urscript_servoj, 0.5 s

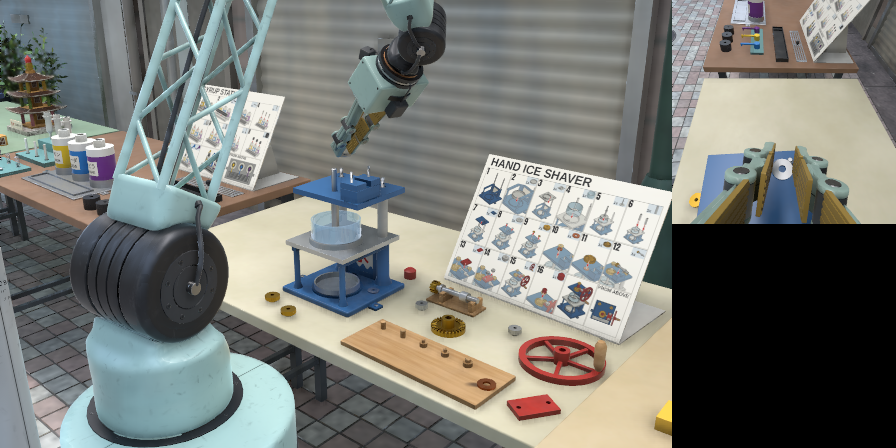R joints 84 25 117 67 46 56, 331 -680 321, 68 -13 -72, -20 -98 -1, 23. Torso joints 31. Base. Camera -679 415 686, 65 -68 -35, -73 -68 -3
servoj([1.4589, 0.4365, 2.0450, 1.1726, 0.7993, 0.9719])
rq_move(222)
set_torso([0.031])
set_base([0.000, 0.000, 0.0000])

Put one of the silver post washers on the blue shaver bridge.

servoj([1.3996, 0.4781, 2.0122, 1.2520, 0.7583, 0.9520])
rq_move(230)
